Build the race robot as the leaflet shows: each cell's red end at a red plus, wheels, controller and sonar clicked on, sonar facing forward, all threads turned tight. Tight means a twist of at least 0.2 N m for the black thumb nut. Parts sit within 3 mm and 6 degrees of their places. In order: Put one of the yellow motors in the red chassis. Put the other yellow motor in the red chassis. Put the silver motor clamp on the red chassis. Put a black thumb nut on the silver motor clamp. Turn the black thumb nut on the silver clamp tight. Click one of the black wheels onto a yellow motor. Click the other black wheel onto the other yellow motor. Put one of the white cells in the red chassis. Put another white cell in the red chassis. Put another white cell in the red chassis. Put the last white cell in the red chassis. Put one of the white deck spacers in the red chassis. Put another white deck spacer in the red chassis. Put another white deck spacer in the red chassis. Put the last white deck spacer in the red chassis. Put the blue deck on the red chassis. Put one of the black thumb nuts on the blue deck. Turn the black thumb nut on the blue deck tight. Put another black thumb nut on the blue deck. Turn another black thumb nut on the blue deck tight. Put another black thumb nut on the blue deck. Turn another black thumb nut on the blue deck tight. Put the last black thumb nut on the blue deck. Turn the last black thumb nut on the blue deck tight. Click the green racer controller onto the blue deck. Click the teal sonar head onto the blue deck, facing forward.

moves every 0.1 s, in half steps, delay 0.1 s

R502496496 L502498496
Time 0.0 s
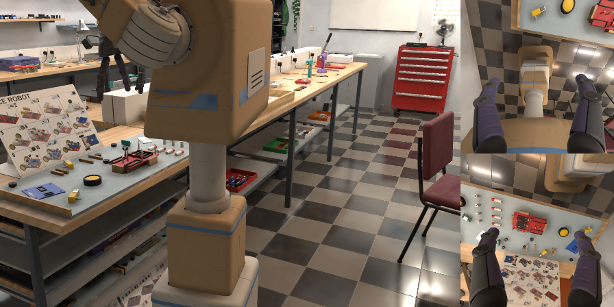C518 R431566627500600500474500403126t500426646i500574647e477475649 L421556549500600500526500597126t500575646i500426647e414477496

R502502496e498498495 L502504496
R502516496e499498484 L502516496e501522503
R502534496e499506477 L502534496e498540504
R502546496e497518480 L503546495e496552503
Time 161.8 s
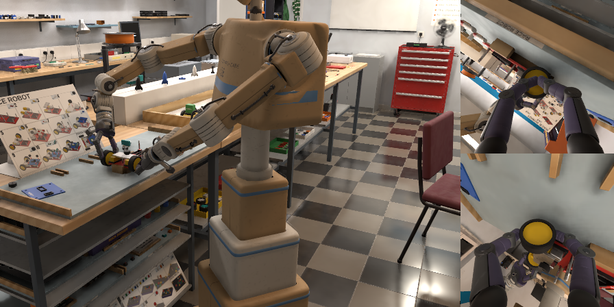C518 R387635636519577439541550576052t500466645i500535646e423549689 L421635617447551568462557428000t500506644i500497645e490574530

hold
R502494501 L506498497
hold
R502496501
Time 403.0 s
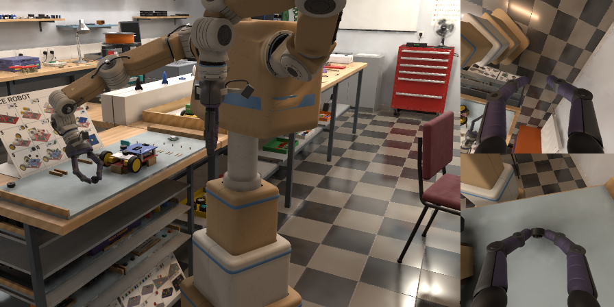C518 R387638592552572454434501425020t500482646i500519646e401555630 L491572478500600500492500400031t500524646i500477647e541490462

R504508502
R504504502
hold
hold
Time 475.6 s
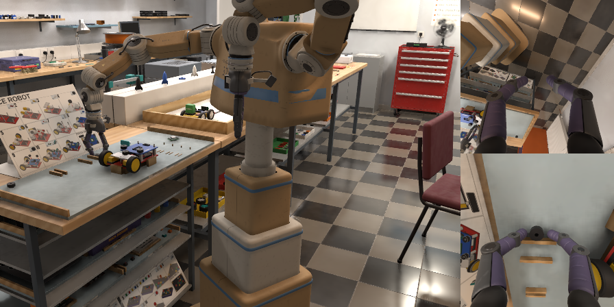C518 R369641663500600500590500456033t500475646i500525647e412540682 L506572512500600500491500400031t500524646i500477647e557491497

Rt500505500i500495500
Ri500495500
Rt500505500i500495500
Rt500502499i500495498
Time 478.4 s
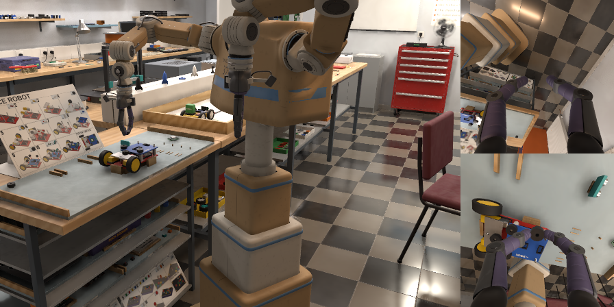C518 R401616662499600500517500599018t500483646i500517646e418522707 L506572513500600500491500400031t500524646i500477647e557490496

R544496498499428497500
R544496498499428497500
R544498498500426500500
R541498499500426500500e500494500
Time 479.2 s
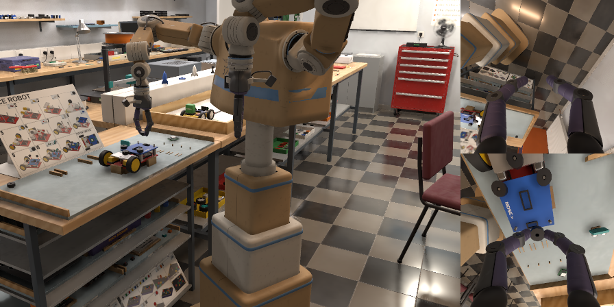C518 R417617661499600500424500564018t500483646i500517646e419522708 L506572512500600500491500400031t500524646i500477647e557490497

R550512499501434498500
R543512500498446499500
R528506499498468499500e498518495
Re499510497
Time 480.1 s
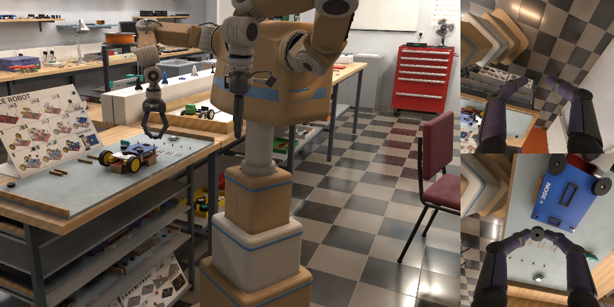C518 R428620661500600500402500519018t500483646i500517646e418525707 L506572512500600500491500400031t500524646i500477647e557490497

hold
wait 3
R502502488
R500508473501500503500
R500510469
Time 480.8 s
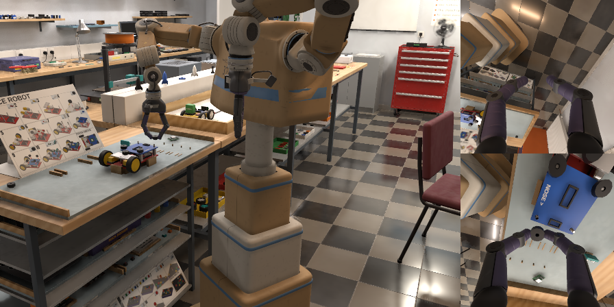C518 R428621660500600500402500519018t500483646i500517646e418525706 L506572513500600500491500400031t500524646i500477647e557490497

R502510474
R502508488
R502508496
R502506501
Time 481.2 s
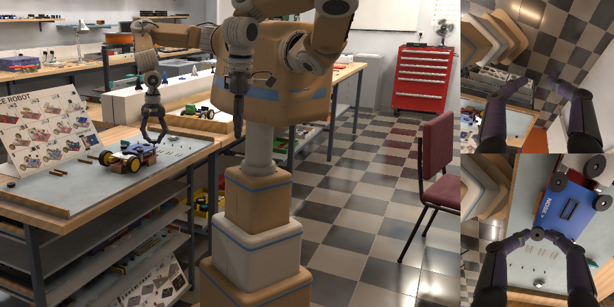C518 R428623655499600500402499519018t500483646i500517646e415526699 L506572512500600500491500400031t500524646i500477647e557490497

R502506501
R502504501
hold
hold
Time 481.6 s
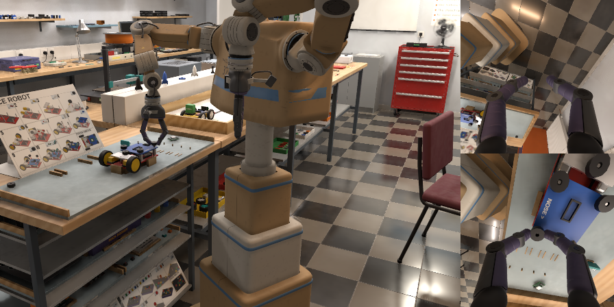C518 R427625655499600500402499519018t500483645i500517646e415527699 L506572512500600500491500400031t500524646i500477647e557490497

hold
hold
hold
R501498503
hold
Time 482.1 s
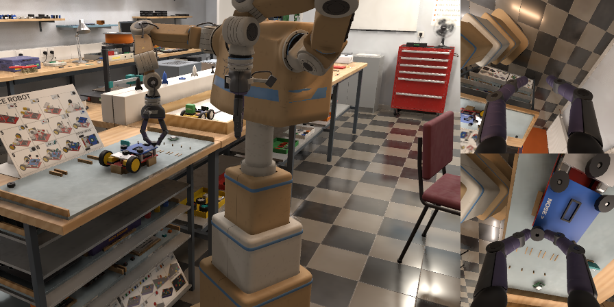C518 R427625655499600500402499519018t500483645i500517646e415527699 L506572512500600500491500400031t500524646i500477647e557490497

hold
hold
R502500501
R502502501
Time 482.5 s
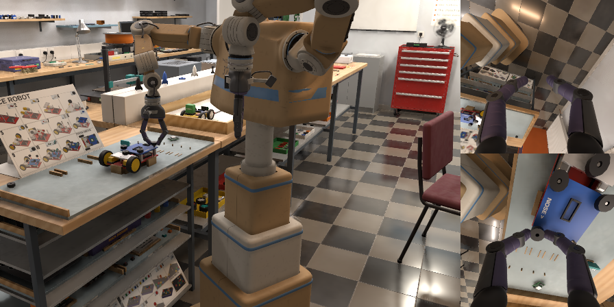C518 R427625656499600500402499519018t500483645i500517646e415527699 L506572512500600500491500400031t500524646i500477647e557490497

R502502501
R502502501500506500500
R502500501500544500500
R502500501500586500500
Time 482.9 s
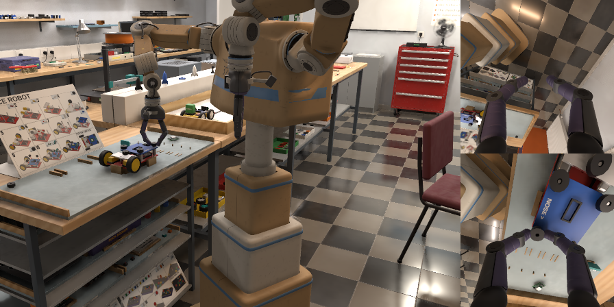C518 R427625655499600500402499520018t500483645i500517646e415528699 L506572512500600500491500400031t500524646i500477647e557490497

R502500501499610502500
R502498501499614502500e498500495
R502498501500616500500
R502500501498616499500
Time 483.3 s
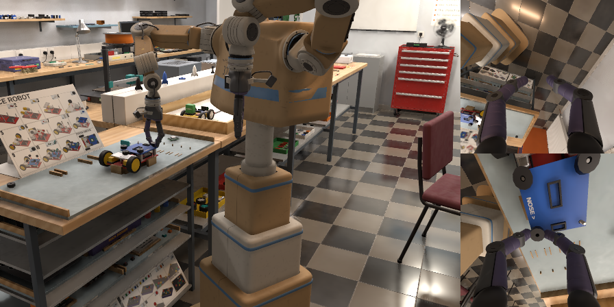C518 R427625655499600500436499577018t500483645i500517646e415528699 L506572512500600500491500400031t500524646i500477647e557490497

R502500501499612502500
R502498501499612502500e498500495
R502498501500614500500
R502498501500614500500
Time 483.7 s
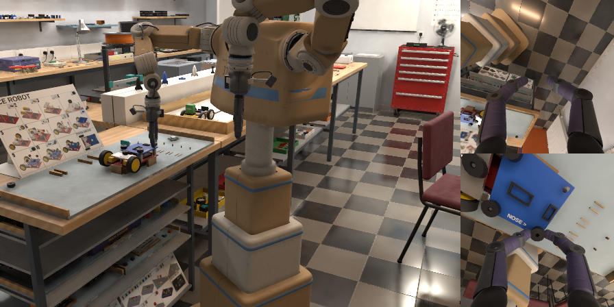C518 R427626655499600500510500599018t500483645i500517646e415529699 L506572512500600500491500400031t500524646i500477647e557490497

R504498502500614500500
R504498502499614502500e499502497
R504498502499614502500
R504498502498616499500
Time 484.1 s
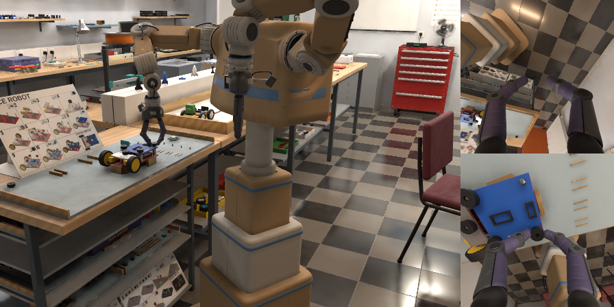C518 R427626655499600500578500562018t500483645i500517646e415529699 L506572512500600500491500400031t500524646i500477647e557490497

R502498501498614499500
R502498501500614500500e497500496
R504498502500612500500
R504498502500614500500
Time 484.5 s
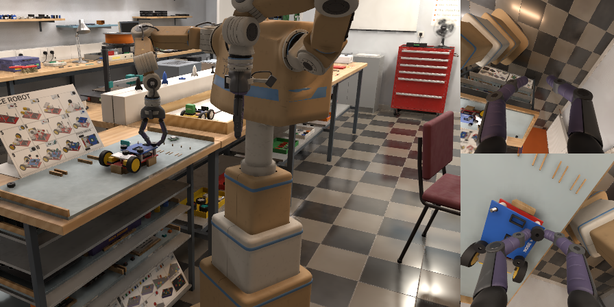C518 R427626655499600500599501487018t500482645i500517646e415530700 L506572512500600500491500400031t500524646i500477647e557490496

R504498502500614500500e497498496
R502498501500612500500
R502498501499612502500
R502498501499616502500
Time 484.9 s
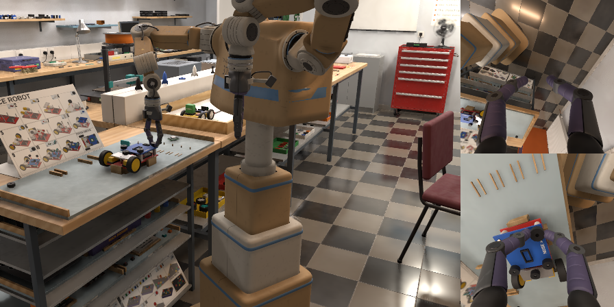C518 R427626655500600501560501420018t500482645i500517646e415530700 L506572512500600500491500400031t500524646i500477647e557490496

R504498502497612501500
R504498502498612499500e500498500
R502498501498612499500
R502498501500614500500
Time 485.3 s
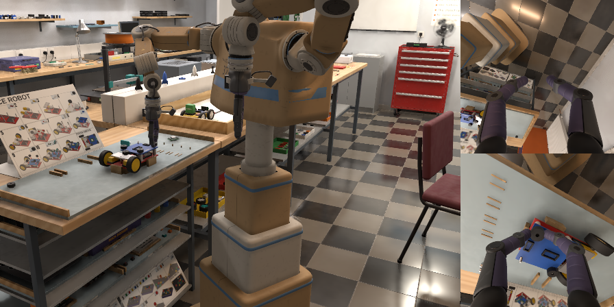C518 R427626655499600500484500401018t500483645i500517646e415531700 L506572512500600500491500400031t500524646i500477647e557490497

R502498501500616500500
R502498501500606500500
R502498501499570502500
R502498501499528502500
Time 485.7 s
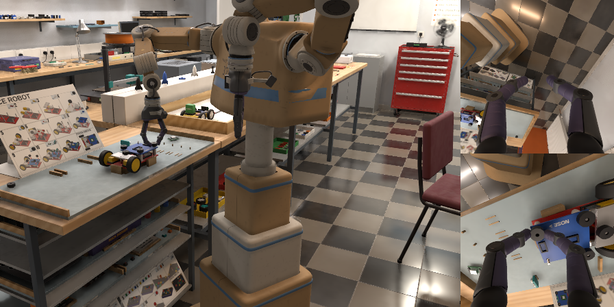C518 R427626655500600500419500442018t500483645i500517646e415531700 L506572512500600500491500400031t500524646i500477647e557490497

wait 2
Rt500510496i500486495
Rt500503499i500495499
Rt500499500i500501500
Rt500497500i500503500
Rt500496500i500504500
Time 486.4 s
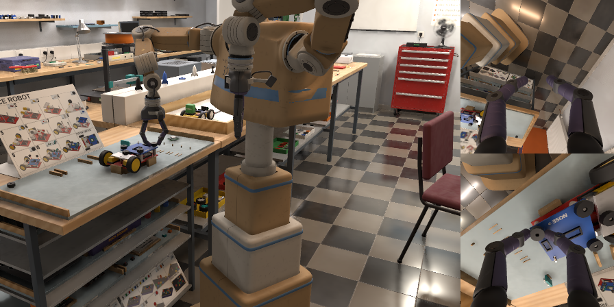C518 R427626655499600500412499452021t500481646i500519647e415531701 L506572512500600500491500400031t500524646i500477647e557491497

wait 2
Rt500499500
Rt500499500i500501500
R502492501i500501500
R499486502500494500500
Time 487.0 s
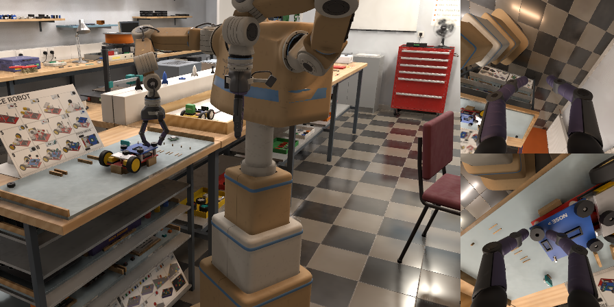C518 R427626656499600500412499452028t500477646i500522647e415532701 L506572512500600500491500400031t500524646i500477647e557491497

R499488502500456500500t500499500e501488498
R502494501500414500500e499488497
R502496501500392500500
R502496501502388501500
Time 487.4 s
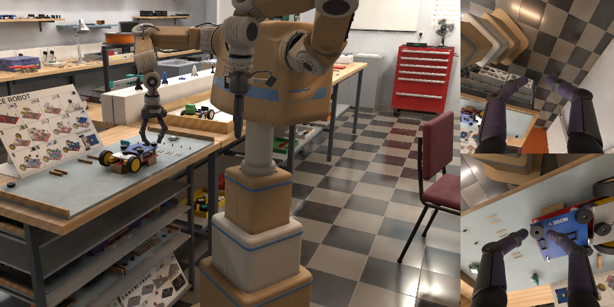C518 R427624656499600500430499428030t500476646i500523647e416530701 L506572512500600500491500400031t500524646i500477647e557491497

R502498501502386501500
R503498499503388499500
R502498501501386498500e497494496
R502498501500386500500
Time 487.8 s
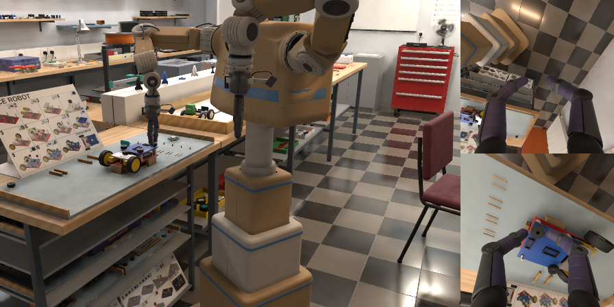C518 R427624656499600500501500400030t500476646i500523647e415530701 L506572512500600500491500400031t500524646i500477647e557491497

R502498501500386500500
R502498501502386501500
R502496501502386501500
R504496500500388500500e497494496
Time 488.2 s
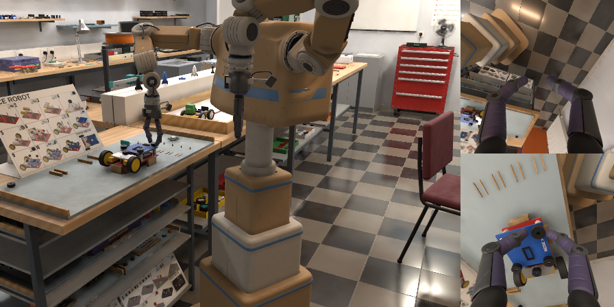C518 R427624656499600500573501432030t500476646i500523647e415529701 L506572512500600500491500400031t500524646i500477647e557491497

R504498500500388500500
R502498501500388500500
R502498501500386500500
R502498501502388501500e497498494
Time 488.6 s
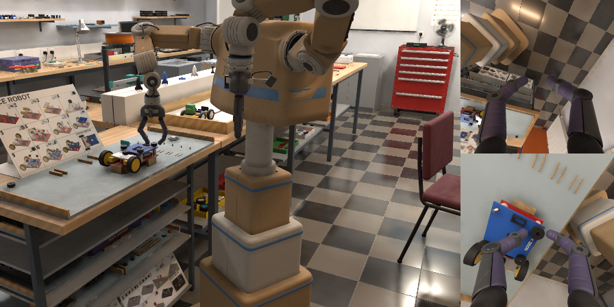C518 R427624656499600500600501505030t500476646i500523647e415529701 L506572512500600500491500400031t500524646i500477647e557490497

R502498501502386501500
R502496501500386500500
R502496501500386500500e499494497
R502498501500388500500
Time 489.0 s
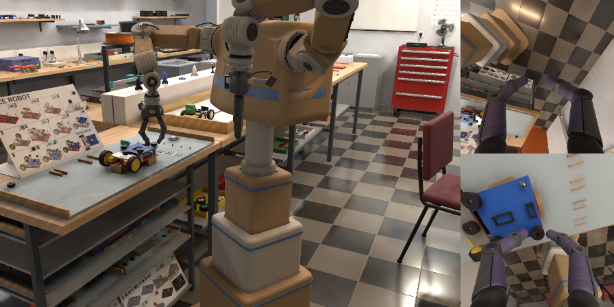C518 R427624656499600500566500575030t500476646i500523647e415529700 L506572512500600500491500400031t500524646i500477647e557490497

R502498501500386500500
R502498501500388500500
R502498501500386500500
R502498501502388501500e496496491
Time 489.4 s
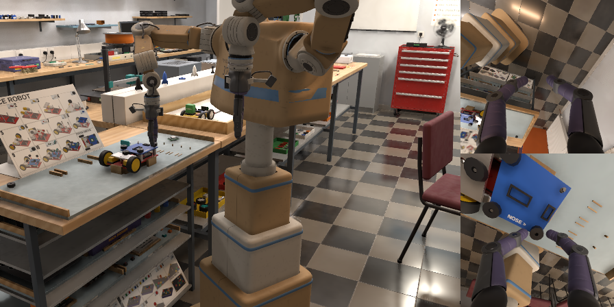C518 R427624656500600500492500600030t500476646i500523647e415528700 L506572512500600500491500400031t500524646i500477647e557490497

R502496501502386501500
R503496499500384500500
R504498502500384500500e500498500
R502498501500394500500
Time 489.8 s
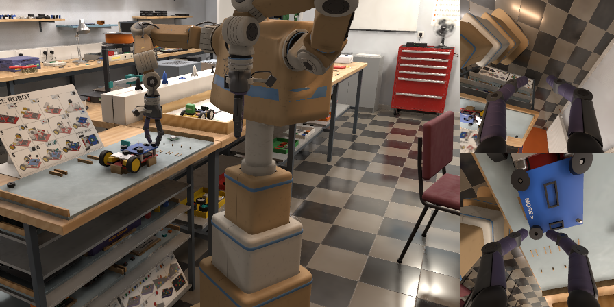C518 R427624656499600500423499564030t500476646i500523647e415528700 L506572512500600500491500400031t500524646i500477647e556490496

R502502501500430500500
R502506501500470500500
R502506501
hold
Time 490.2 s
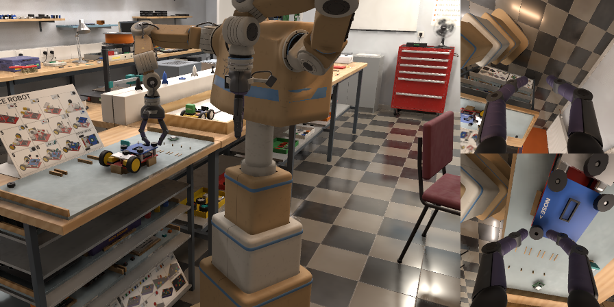C518 R427625656499600500402499518030t500476646i500523647e415528700 L506572512500600500491500400031t500524646i500477647e557490497

hold
Ri500501500
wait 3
Rt500503500i500498500
Rt500504500i500496500
Rt500504500
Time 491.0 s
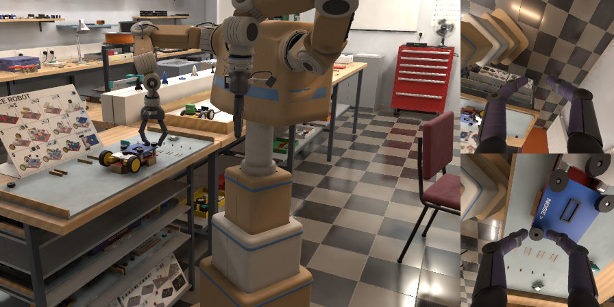C518 R427625656499600500402499518028t500477646i500522646e415528699 L506572512500600500491500400031t500524646i500477647e557490497

Rt500504500i500496500
Rt500499500i500496500
Ri500496500
Rt500501500i500501500
Rt500506499i500494498
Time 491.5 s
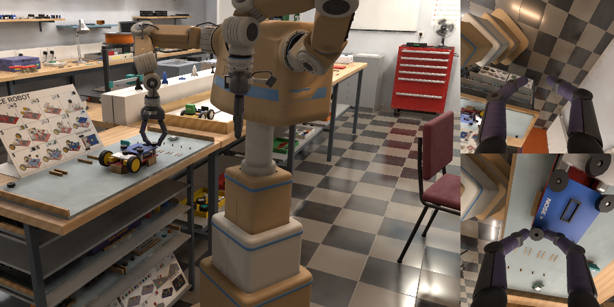C518 R427625656499600500402499518023t500478646i500517647e415528699 L506572512500600500491500400031t500524646i500477647e557490497

Rt500511497i500487495
Rt500514495i500481492
R502498501500504500500
R502498501500536500500t500514495
R502496501500578500500
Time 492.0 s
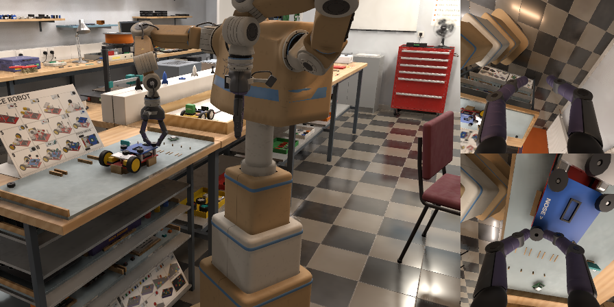C518 R427626656499600500402499521018t500481646i500516646e415528699 L506572512500600500491500400031t500524646i500477647e557490497

R502496501500606500500i500482493e499498497 Le497500501
R502498501499614502500t500513495
R502498501499614502500
R500496500499614502500
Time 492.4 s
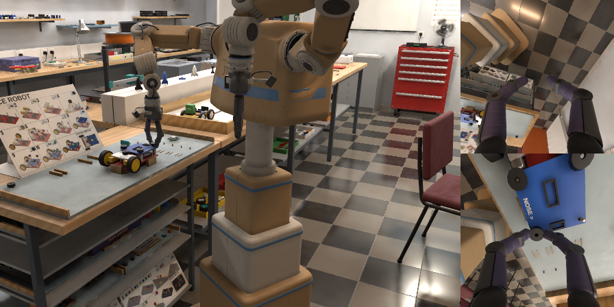C518 R427626656499600500441499581018t500481646i500516646e415529699 L506572512500600500491500400031t500524646i500477647e557490497

R500496500500612500500e499498497 Le498500499
R500498500500614500500
R500498500499614502500
R500498500499614502500e498500499
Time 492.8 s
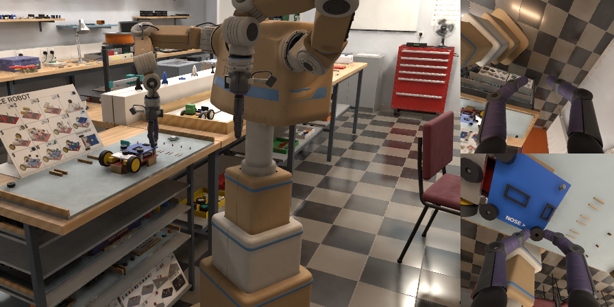C518 R427626656500600500516500599018t500481646i500516646e415529700 L506572512500600500491500400031t500524646i500477647e557490497

R499496502499616502500
R499498502500614500500
R499498502500614500500
R500498500499612502500e500498500 Le499500502
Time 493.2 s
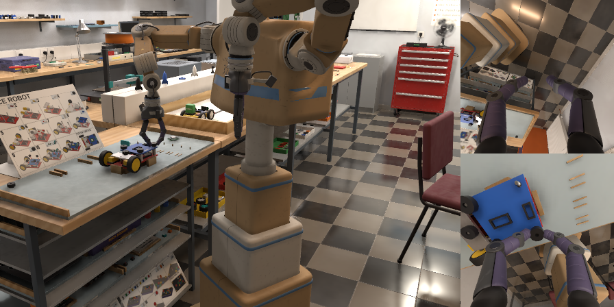C518 R427626656500600500583500556018t500482646i500517646e415530700 L506572512500600500491500400031t500524646i500477647e556490496

R500496500499612502500
R500496500499614502500
R501498503500614500500
R501498503500612500500e500500500 Le499500502
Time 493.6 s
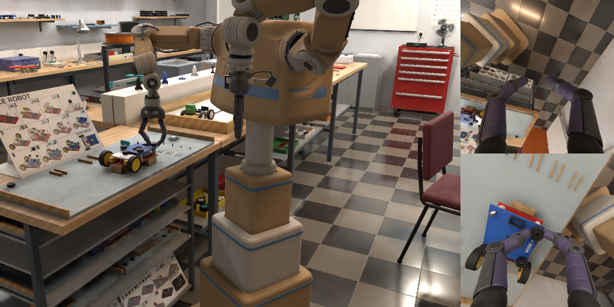C518 R427626655499600500598501480018t500482646i500517646e415530700 L506572512500600500491500400031t500524646i500477647e556490497

R501496503499612502500
R502496501499612502500
R502496501500612500500
R502498501498616499500e501500498
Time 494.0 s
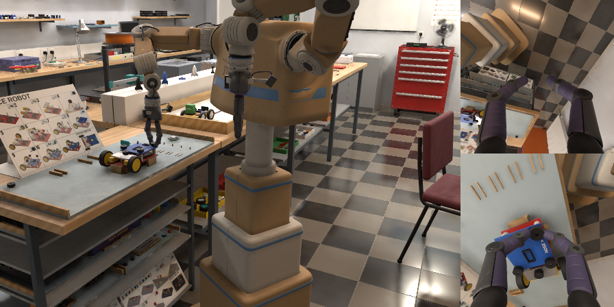C518 R427626656499600500555501417018t500482646i500517646e415531700 L506572512500600500491500400031t500524646i500477647e557490497

R502496501499616502500
R502496501499614502500
R502496501500614500500
R502496501498612499500e500496500
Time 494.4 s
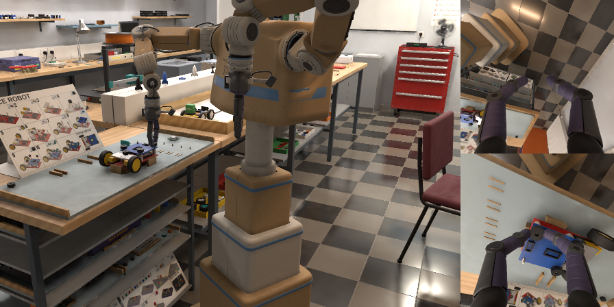C518 R427626656499600500477500403018t500482646i500517646e415531701 L506572512500600500491500400031t500524646i500477647e557490497

R502496501498614499500
R503496499499610502500
R503496499500576500500
R503496499500536500500
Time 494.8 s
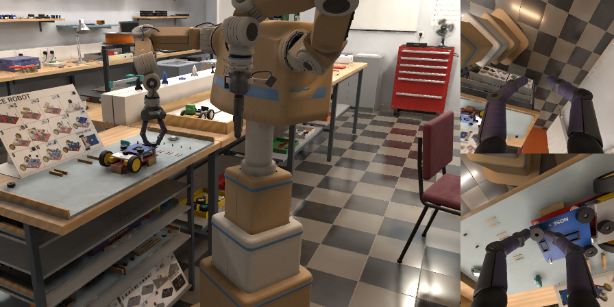C518 R427626656499600500416499446018t500482646i500517646e416531701 L506572513500600500491500400031t500524646i500477647e557490497

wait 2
Rt500511496i500484493
Rt500504499i500493498
Rt500499500i500501500
Rt500497500i500503500
Rt500496500i500505500
